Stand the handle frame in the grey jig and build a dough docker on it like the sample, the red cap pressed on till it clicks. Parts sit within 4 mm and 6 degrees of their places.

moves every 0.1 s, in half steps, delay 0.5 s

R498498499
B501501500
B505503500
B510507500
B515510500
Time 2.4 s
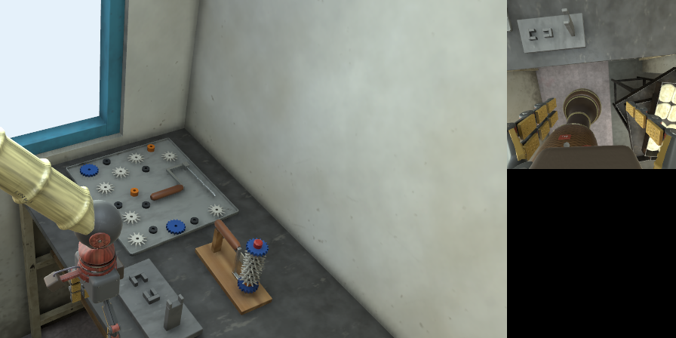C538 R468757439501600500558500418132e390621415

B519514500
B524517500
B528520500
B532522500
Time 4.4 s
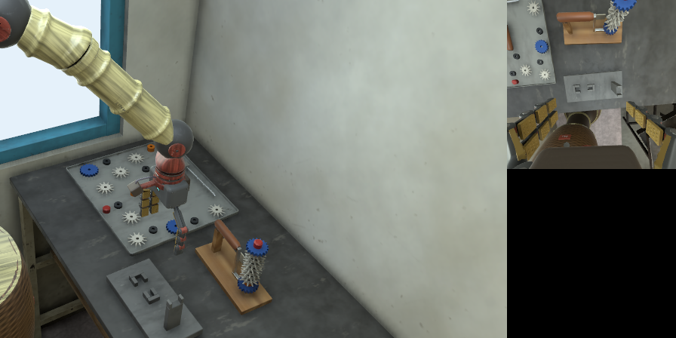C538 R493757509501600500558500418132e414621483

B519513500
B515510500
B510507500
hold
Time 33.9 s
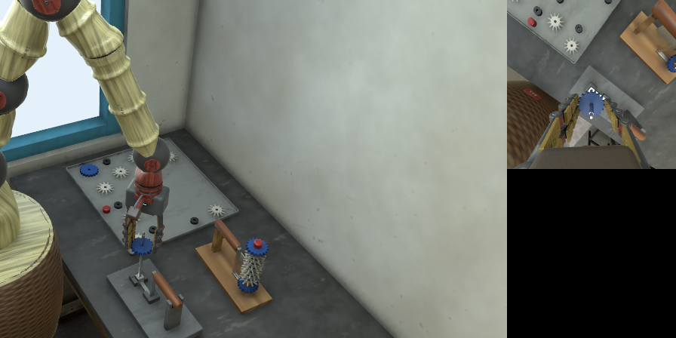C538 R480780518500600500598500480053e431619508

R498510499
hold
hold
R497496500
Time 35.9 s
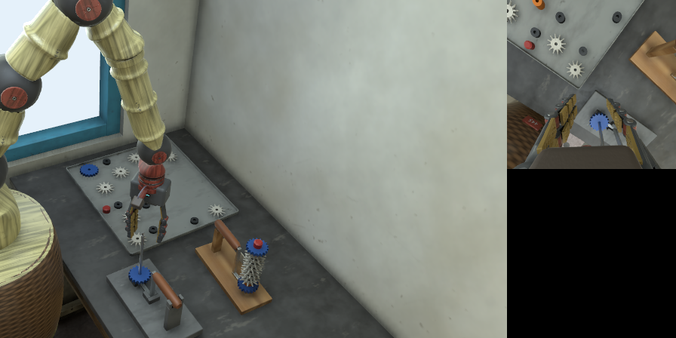C538 R479791542500600499597499477062e440626525

R467518599503506500500
R469516600503506500500
R468518600503506500500
R470518599502506501500
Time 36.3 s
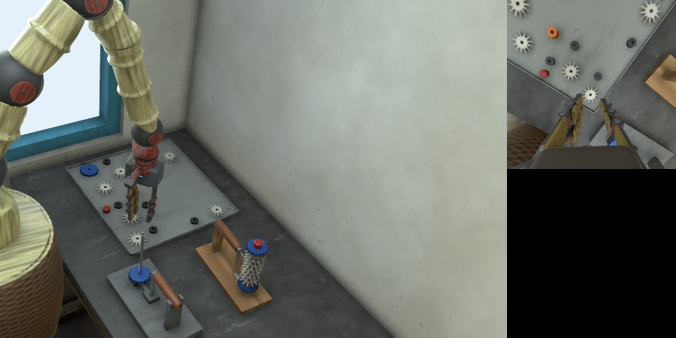C538 R473794561501600499596499473035e438630538

R470518594502506501500
R478524573
R485528546
R492518519
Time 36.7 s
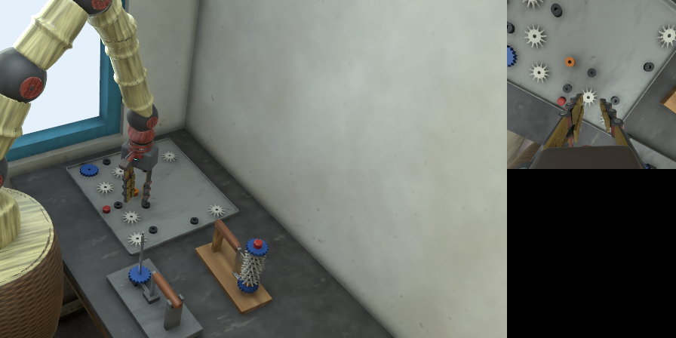C538 R466799585501600499595499468035e435635552

R498504503
hold
hold
hold
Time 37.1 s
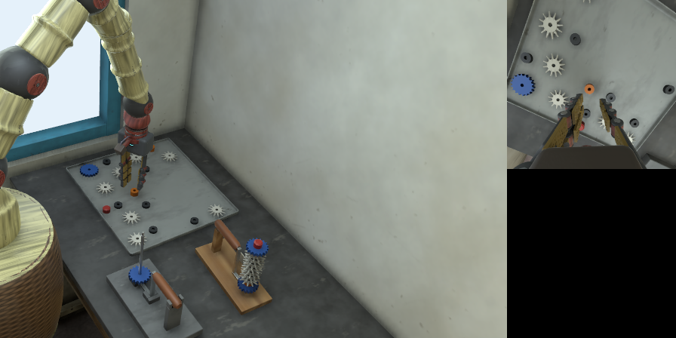C538 R460804604501600499593499464035e432641564

hold
hold
hold
R501496496
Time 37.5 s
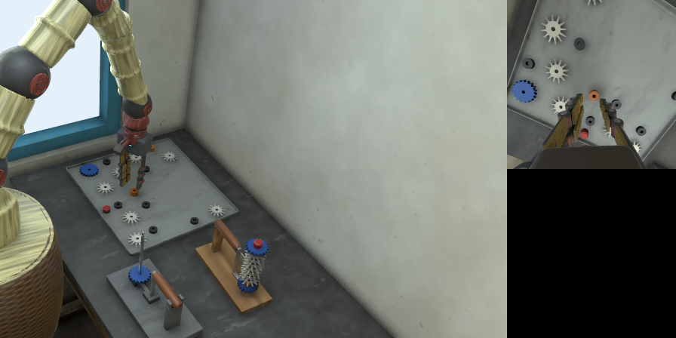C538 R459806607500600500593500464034e433643567

hold
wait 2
R509512501
R517528504
R515536503
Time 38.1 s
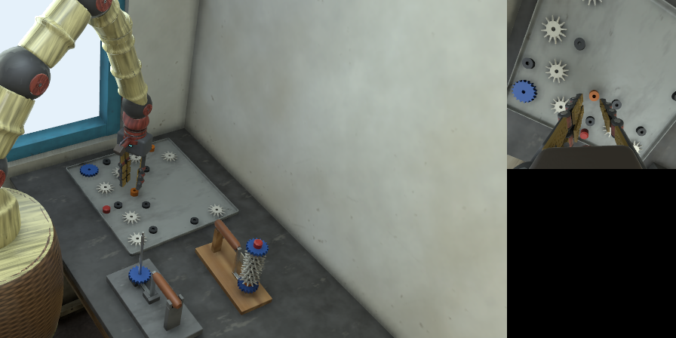C538 R459806607500600500593500465034e433644566

R506532502
R500524497
R498516496
R500506497
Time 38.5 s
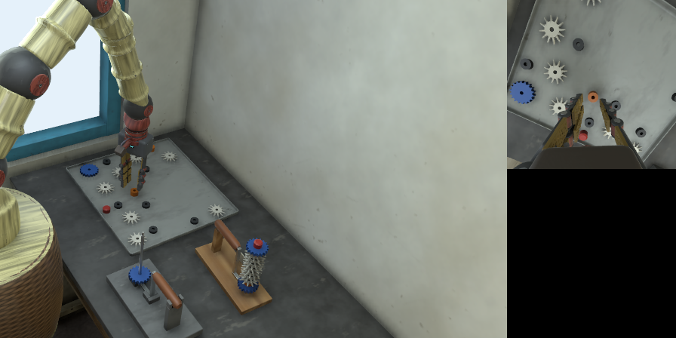C538 R461808608500600500594500465034e433644567

hold
R500500497500500500466
hold
hold
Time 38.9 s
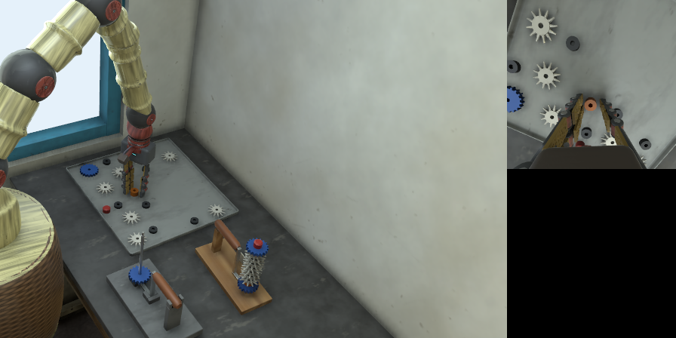C538 R462815608500600500593500465034e437650571

hold
hold
hold
hold
hold
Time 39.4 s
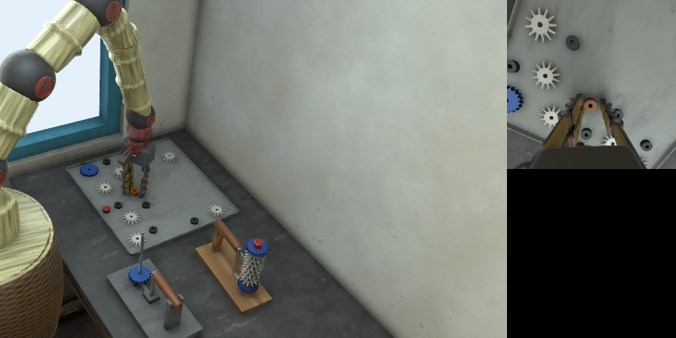C538 R462815608500600500594500465034e437651571

hold
hold
hold
hold
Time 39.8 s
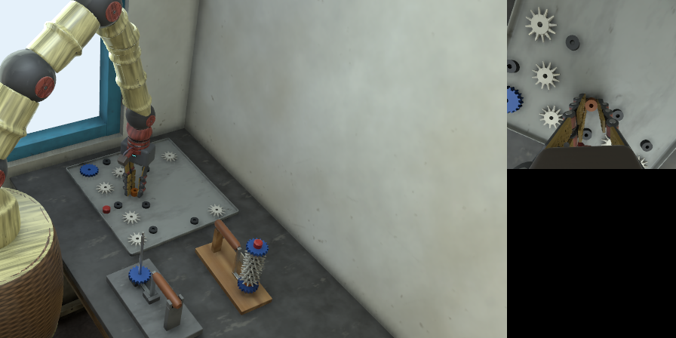C538 R462816608500600500594500465023e437651571

R502472494
R503446485
R510430458
R515434427
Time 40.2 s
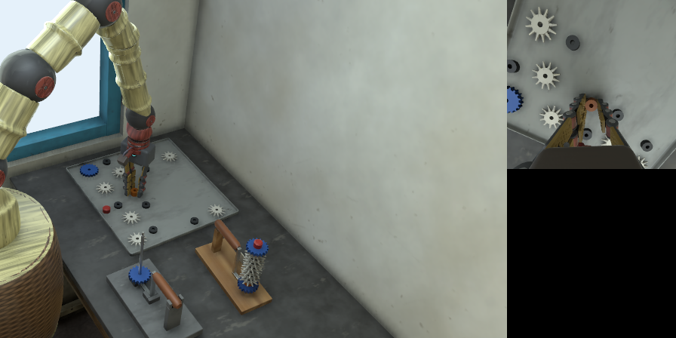C538 R462816608500600500594500465022e437651571

R523438411
R524442407
R523444408
R523446408
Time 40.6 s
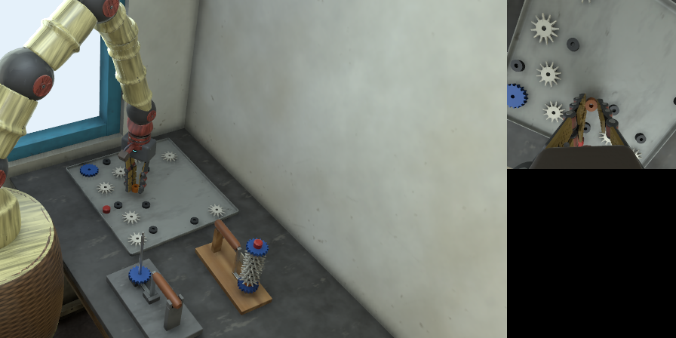C538 R463811607500600500593500465022e436647568

R523446408
R522444406
R524444407500500500500
R524444407
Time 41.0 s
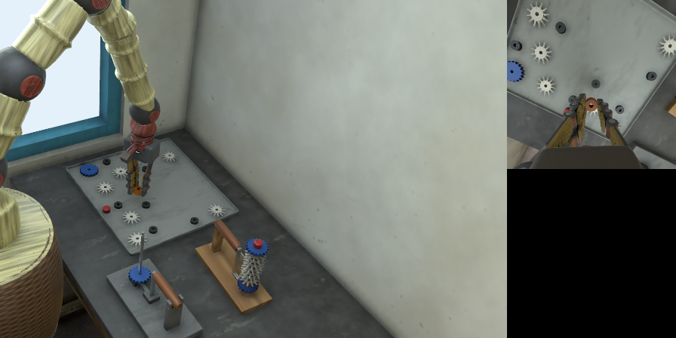C538 R467798591500600501593500465022e435636553

R524444407
R524444407
R526444408
R524444407
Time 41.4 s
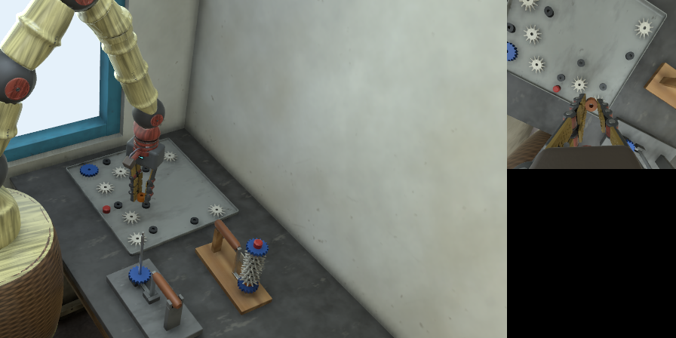C538 R472787572500600501594500465022e432626538

R525444410
R523448411
R519456425
R516464443
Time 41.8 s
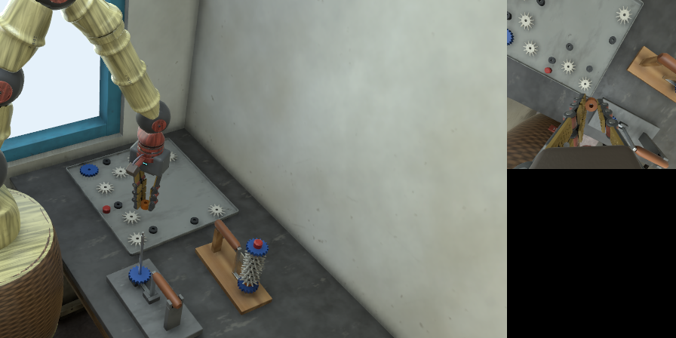C538 R477775551500600501594500465022e426619522

R507480469
R502490490
hold
hold
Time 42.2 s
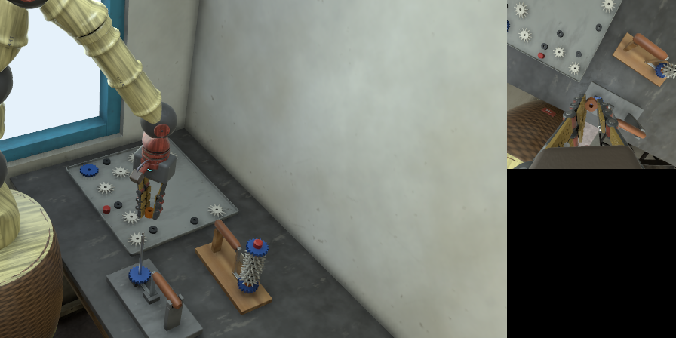C538 R482764532500600501593500465022e418615511

R498498499
hold
hold
R498498499
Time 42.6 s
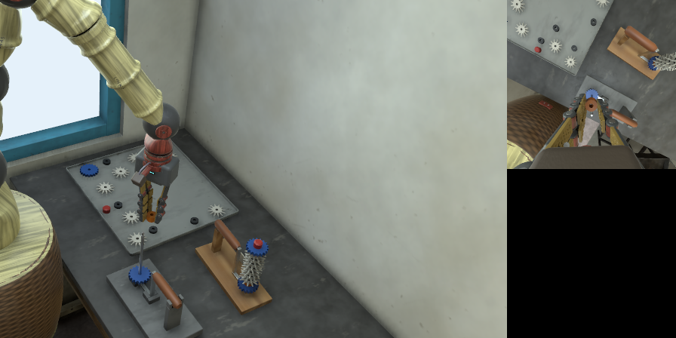C538 R484761526500600500594500465022e415614508

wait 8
R491498479
R482498460
R477502452
R482506460
R490516476
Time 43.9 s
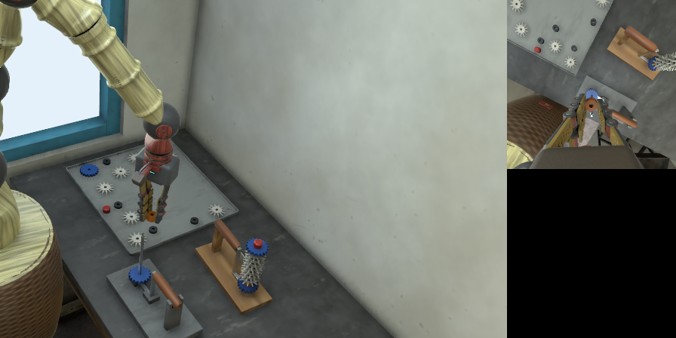C538 R484761527500600500593500465022e416614508

R497520490
R500520500
R499514502
R496508499
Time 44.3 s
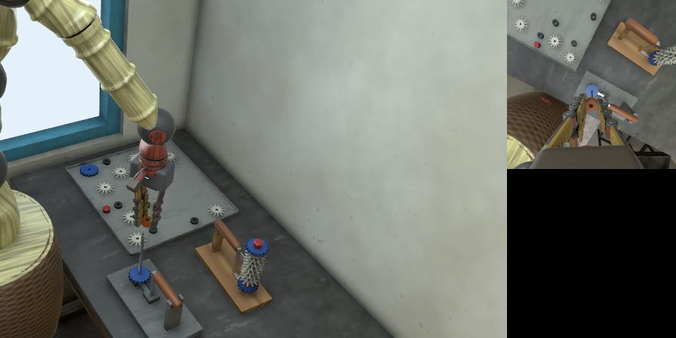C538 R482761522500600501593500464022e413613506

R497504498
R498502499
R498506499
hold
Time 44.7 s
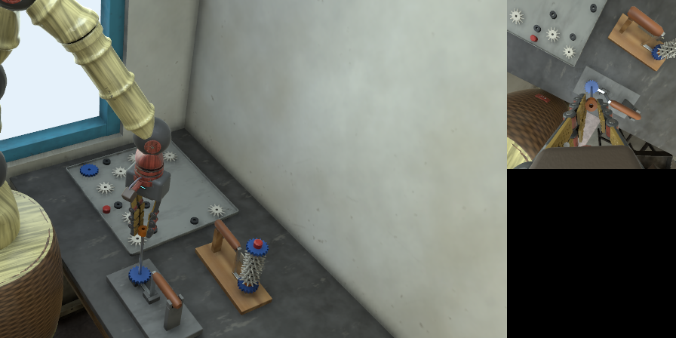C538 R480765517500600500593500465022e416614506

hold
R498498499
R497492498
hold
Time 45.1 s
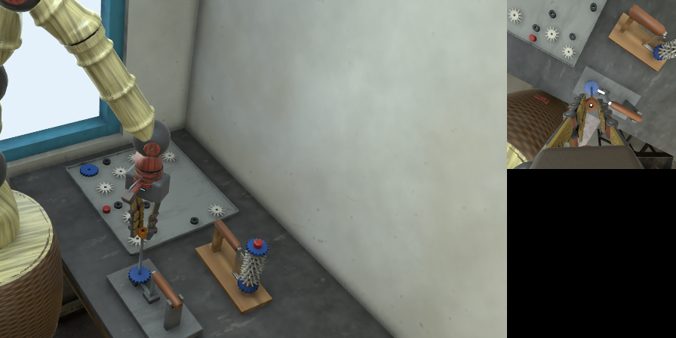C538 R480767517500600500593500465022e417615506

R497496498
R497500498
R498502499
R498504499
R498504499
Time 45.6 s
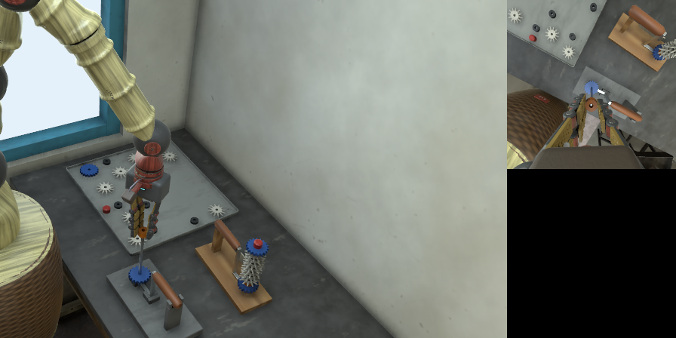C538 R480766518500600500594500465022e417614506

hold
hold
hold
hold
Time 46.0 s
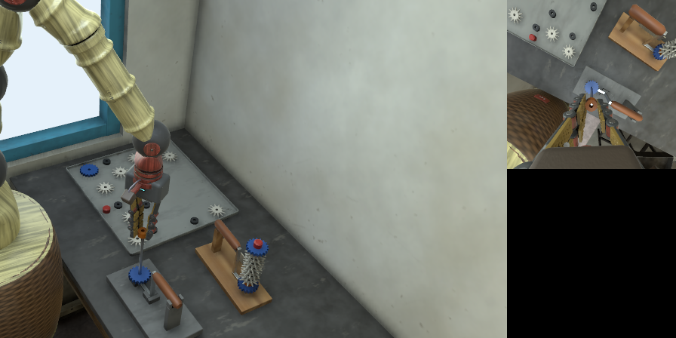C538 R480767517500600500593500465022e417614506

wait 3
R497520500
R497546500
R498564499
R498568499
R498568499
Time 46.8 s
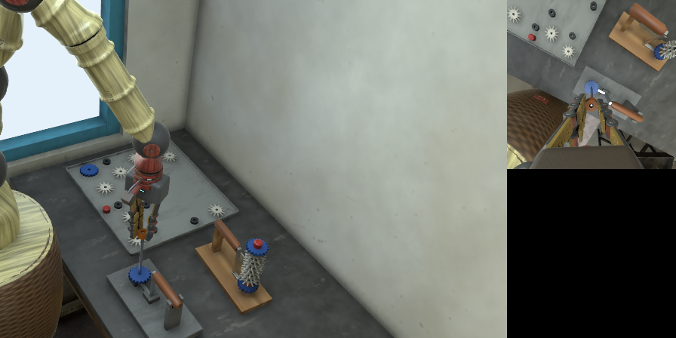C538 R480767517500600500593500465022e418615506

R496568499
R496564499
R498556499
R498540499
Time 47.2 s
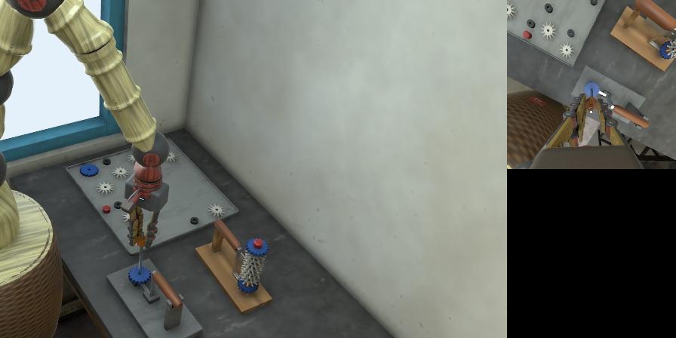C538 R480776517500600500593500465022e426618507

R497524500500500500511
R496508499
R498500499
hold
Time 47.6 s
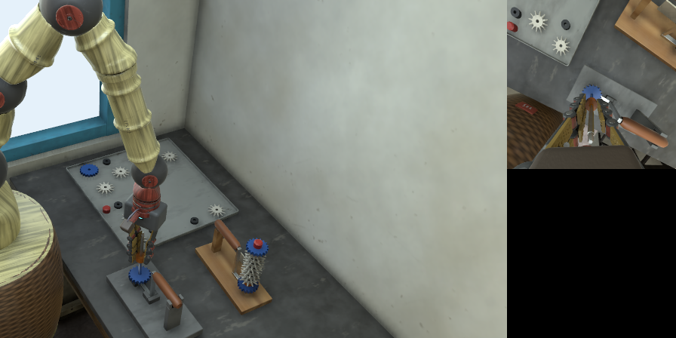C538 R480791517500600500593500464022e440625510

hold
hold
hold
hold
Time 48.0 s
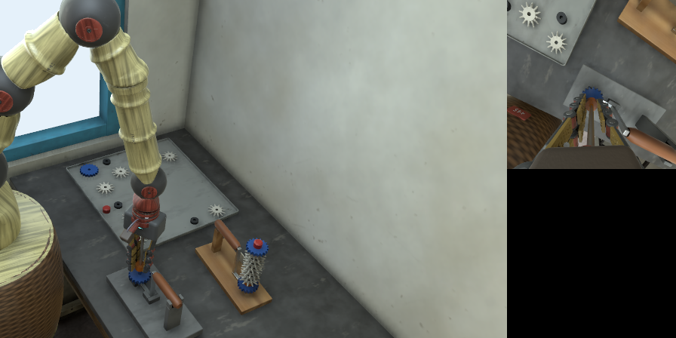C538 R480797518500600500593500465022e446629511

R499476504
R502456514
R511452540
R514468566500500500532
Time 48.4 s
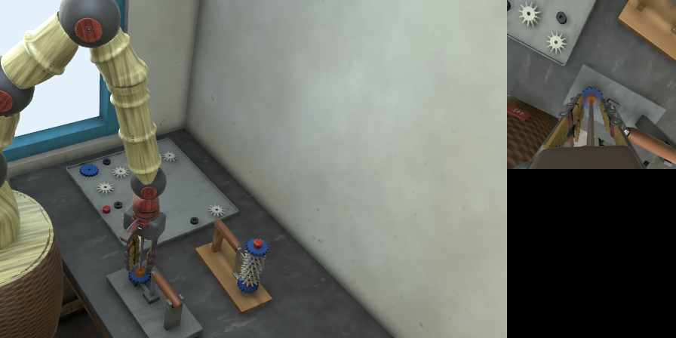C538 R480797517500600500593500465033e446629511

R505490589500502500500
R487508598500504500500
R469520596500506500500
R461522593502506501500
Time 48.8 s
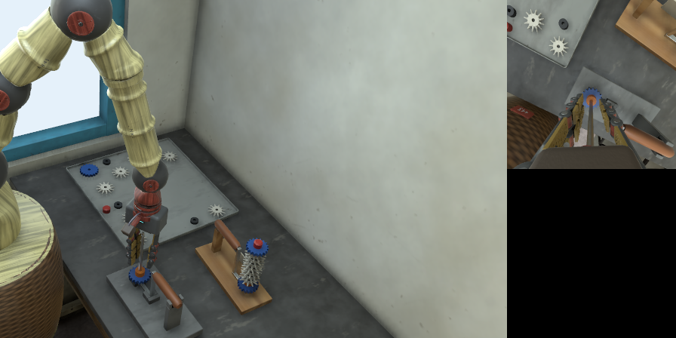C538 R481792519500600500594500465033e442627511

R459524593503506500500
R460524594503506500500
R460526594502506501500
R461526593502506501500
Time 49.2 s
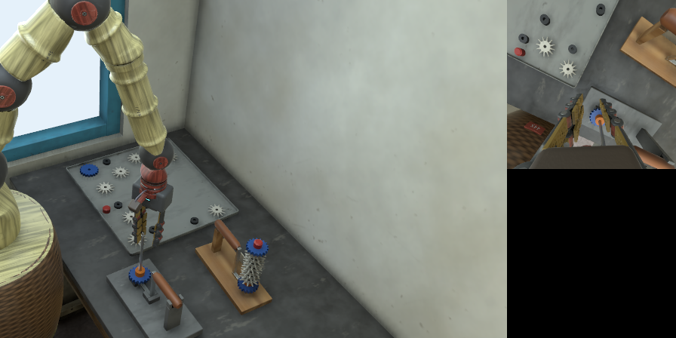C538 R481791538500600499593499463037e440626520

R463526591503506500500
R463526587
R471530565503502502500
R481530541503502502500
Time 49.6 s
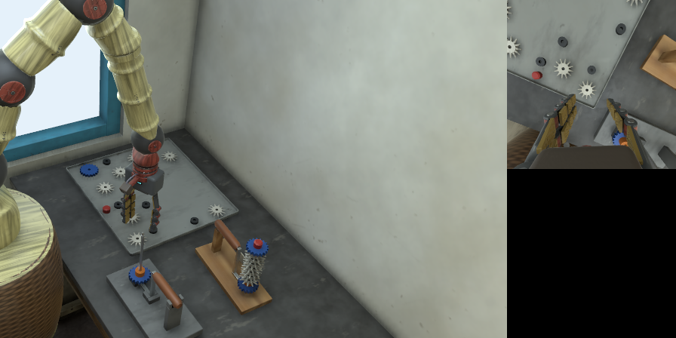C538 R473796558500600499591499459065e439630534

R491520516
hold
hold
hold
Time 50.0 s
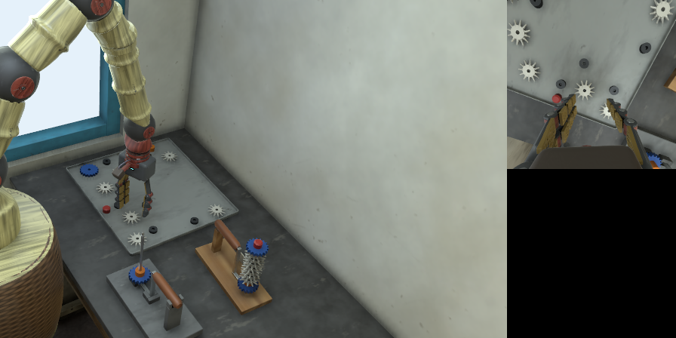C538 R466802578501600499590499456065e437636548

R500498497
hold
hold
hold
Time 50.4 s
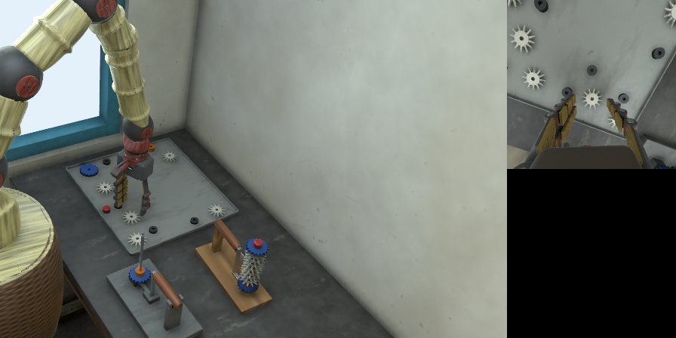C538 R464806582500600500589500455065e438639553

hold
R501496496
hold
hold
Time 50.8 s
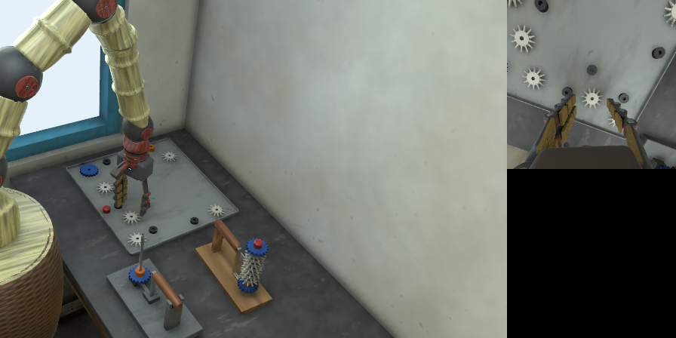C538 R464806581500600500589500455065e438639553

hold
R501514496
R503530495500498500500
R502536497
R501532498
R500524497
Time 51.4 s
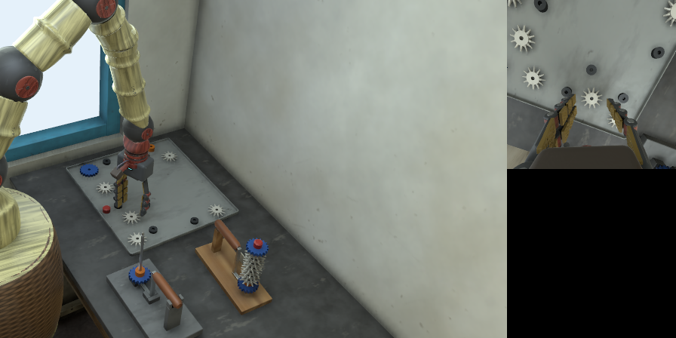C538 R464806581500600500589500455065e438639553

R498516496
hold
hold
R500498497
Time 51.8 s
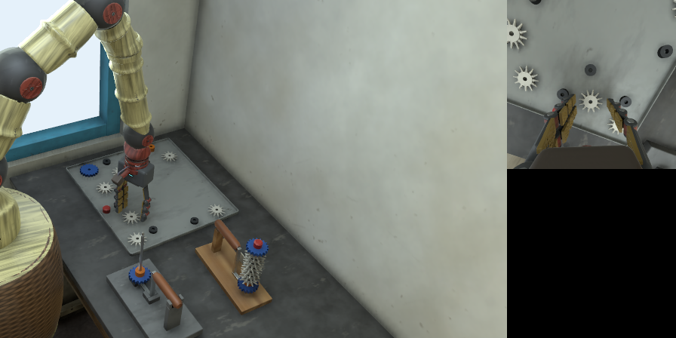C538 R465812581499600500590500456065e441643555

R500498497500500500460
R500498497500500500460
R500498497500500500460
hold
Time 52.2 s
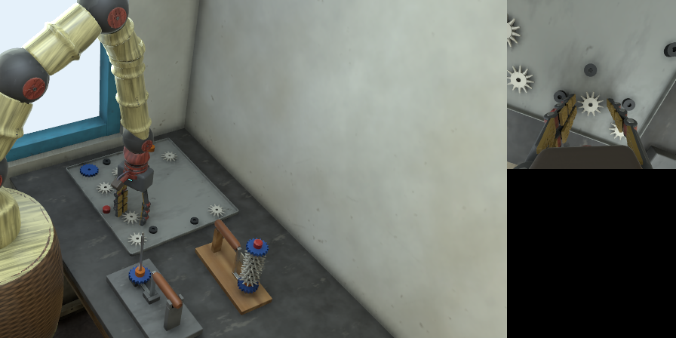C538 R465816581500600500590500456065e443646557

R500498497500500500460
R498498499500500500460
R498498499500500500490
R500498497500500500490
R500498497500500500490
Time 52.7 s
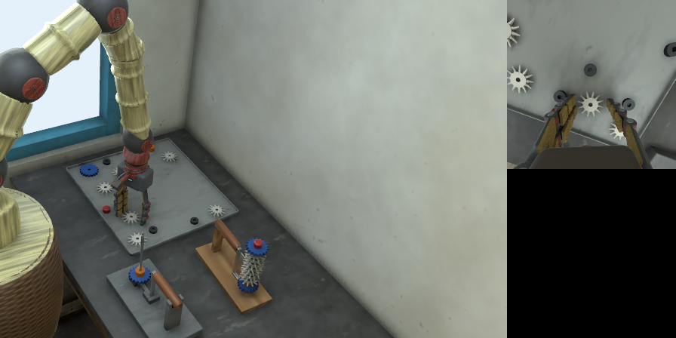C538 R465816581500600500590500456062e443646557

hold
hold
hold
hold
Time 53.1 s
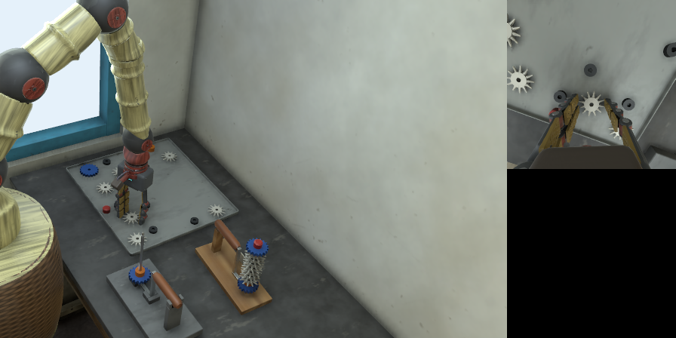C538 R465816581500600500590500456054e443646557

hold
R499472494
R501444488
R510424465500498500500
R517424438502494501500
R523426423502488501500
R525428420500482500500
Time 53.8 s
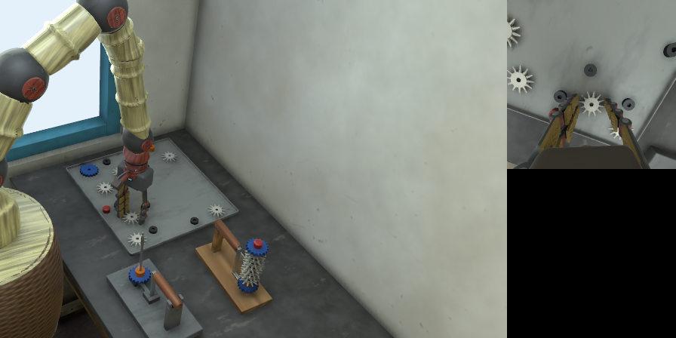C538 R465816581500600500590500456053e443646557

R525428420497480500500
R524428421497480500500
R524428421498480499500
R525428420498478499500
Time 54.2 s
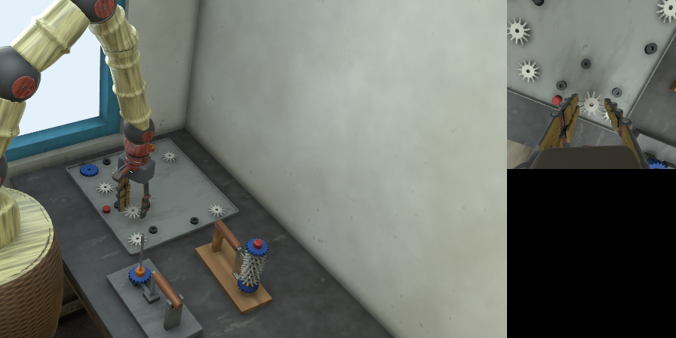C538 R466803574500600501590500457053e438636547

R525428420497476500500
R525428420497478500500
R527428421498486499500
R524430421
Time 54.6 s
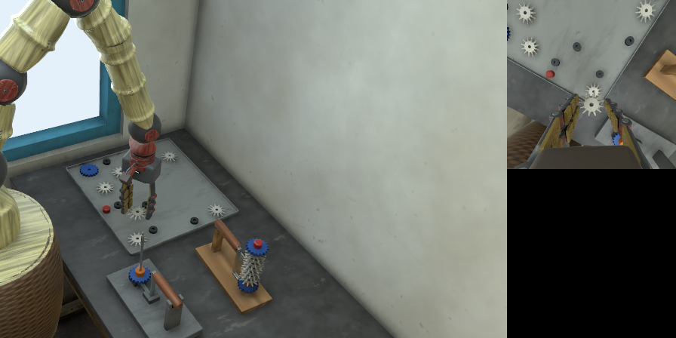C538 R472788558500600501595501470053e432626530

R519442435497498500500
R515456452
R510474473
hold
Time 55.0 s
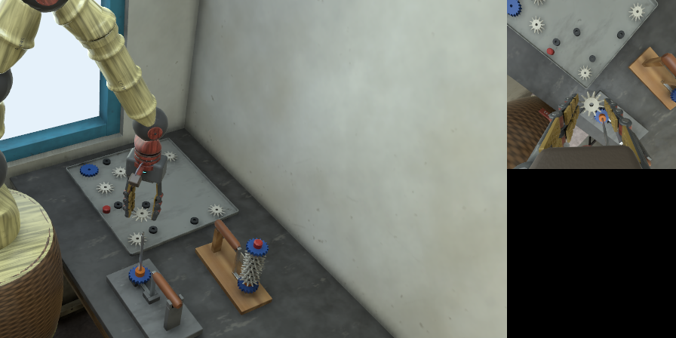C538 R477773542500600501599500485053e422618516

hold
hold
hold
hold
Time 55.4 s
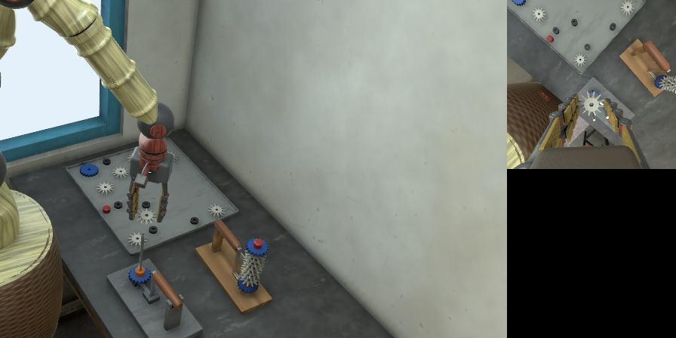C538 R481761528500600501599500488053e414614508

R498498499
R497498500
hold
hold
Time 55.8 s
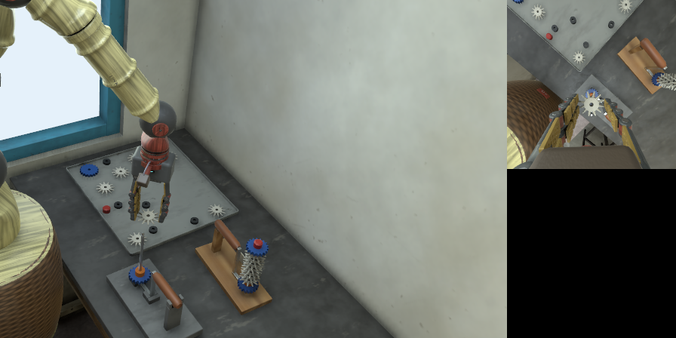C538 R481760527500600500599500488053e413614507

hold
hold
hold
hold
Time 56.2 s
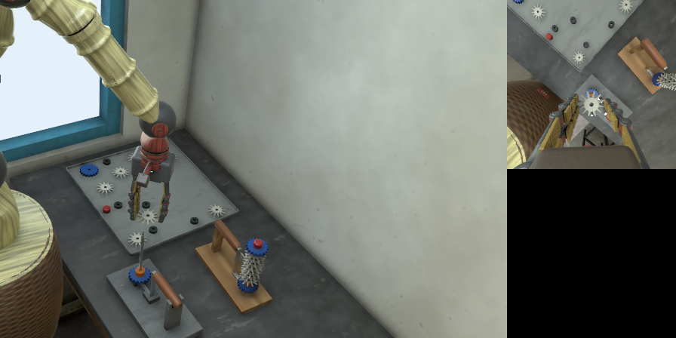C538 R481760527500600500599500488053e413614508

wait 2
R496498478
R493498458
R491502450
R493508458
R496516475
R499520492
R500518500
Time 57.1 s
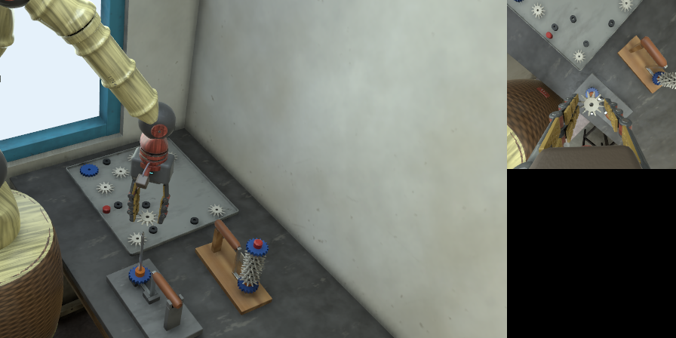C538 R481761525500600500599500488053e413614507

R497512500
R496506499
R497504498
R498504499
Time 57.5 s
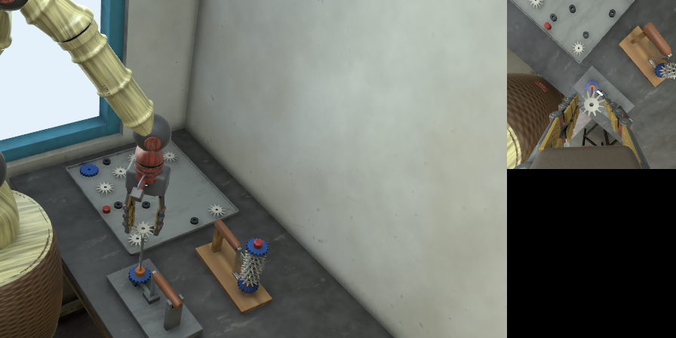C538 R480763517500600500599500488053e413614505

R498504499
hold
hold
hold
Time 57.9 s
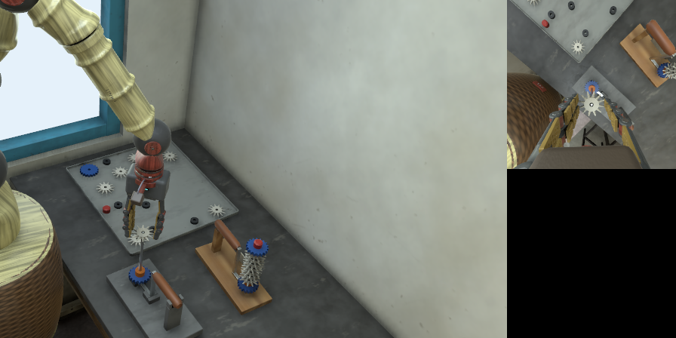C538 R480766518500600500599500488053e416615506

R498522499e531506505
R498546499e555516509
R500564500e570524512
R500568500e570530512
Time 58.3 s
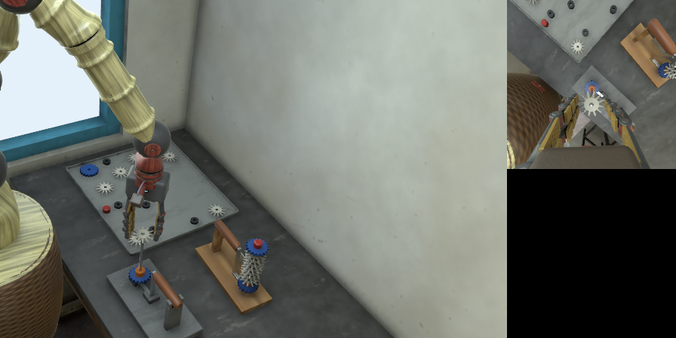C538 R480767518500600500599500488053e417615506

R496570499e571534514
R496568499e570538512
R496562499e565538512
R498556499e559538510
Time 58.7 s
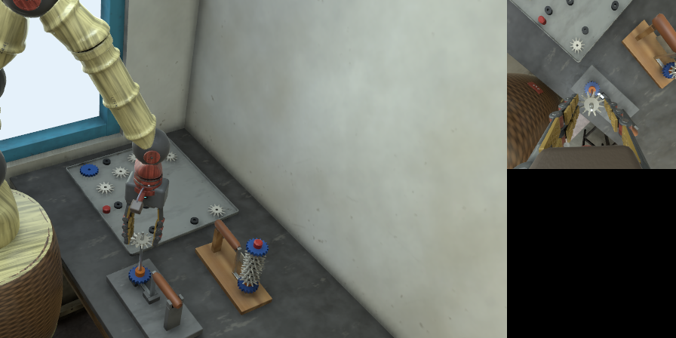C538 R480772518500600500599500488053e422617507

R497540498e546530508
R496526499500500500511e531520505
Re515510503
hold
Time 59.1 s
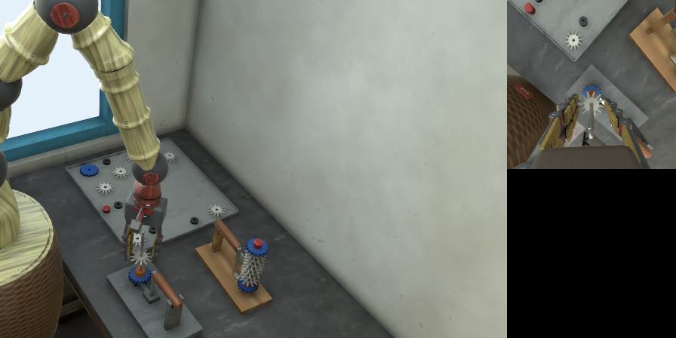C538 R480789518499600500599500488053e436623509

R498496499
hold
hold
hold
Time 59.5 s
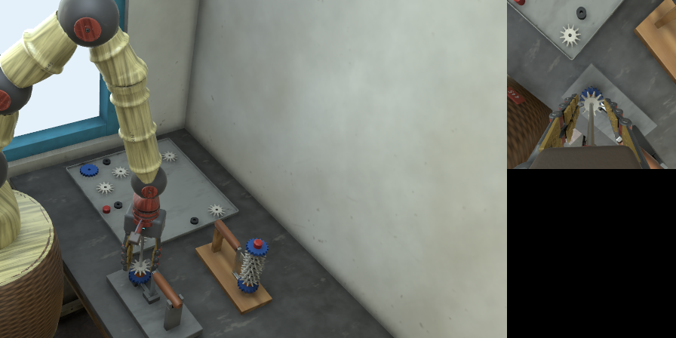C538 R480797518500600500599500488053e446629511

hold
R498476503
R499456512
R502454538
